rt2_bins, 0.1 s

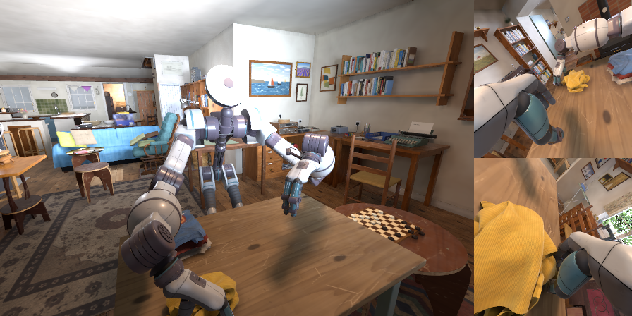R 1043 -305 789, 33 -10 -94, 28 96 -1, 38, tips 22 34 151, 30 90 154, 6 96 154. L 828 41 951, 16 -19 -97, -62 74 -24, 61, tips 22 -17 153, 30 -98 154, 5 -99 155. Base. Camera 1388 -336 1308, -92 30 -27, 31 95 -2

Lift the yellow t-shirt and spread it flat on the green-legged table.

0 128 128 128 128 128 128 119 128 128 128 128 129 128 128 128 128 128 128 128 128 128 128 124 128 128 128 128 128 128 128 128 128 128 128 128
